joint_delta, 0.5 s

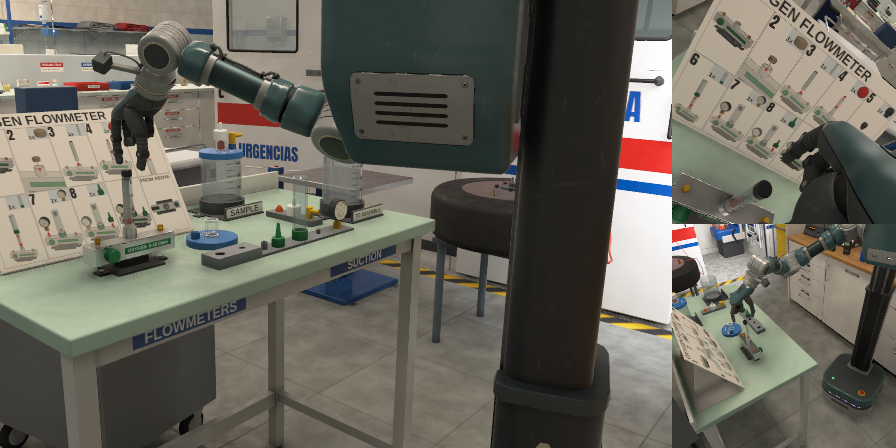R joints 46 41 -27 85 29 -85 40, 656 -337 199, 1 2 -100, 90 -43 0, 43, tips 17 9 124, 16 90 127, 7 44 66, -10 42 58, -22 41 51. Torso joints 766. Base. Camera -106 652 395, 34 -91 -25, -94 -35 2

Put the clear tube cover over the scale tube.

R498502501504501499501524t498484500i499514498m500499508r500499507l501498508
